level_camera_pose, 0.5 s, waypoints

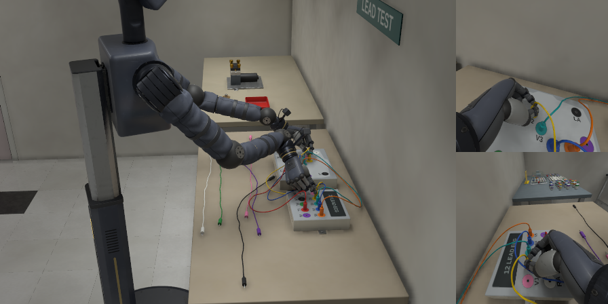R 281 928 1618, 62 77 -16, -25 0 -97, 0, tips 17 38 124, 17 53 125, 6 44 66, -10 42 59, -22 41 53. L 305 924 1919, 38 77 -51, -81 1 -59, 0, tips 17 -41 122, 19 -54 124, 6 -45 63, -10 -43 56, -22 -42 51. Base. Camera 1008, -1 43 90, 100 2 0
R570732655562577484475500403000t500500500i500500500m500500500r500500500l500500500 L576731730538577449419501441000t500500500i500500500m500500500r500500500l500500500 B500500500

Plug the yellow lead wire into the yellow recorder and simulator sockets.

R571735655561578485475500403000t498503499i500498499m500500503r500499501l501499502 L576735731537578449419500441000t500487495i501514494r500501500l501500500
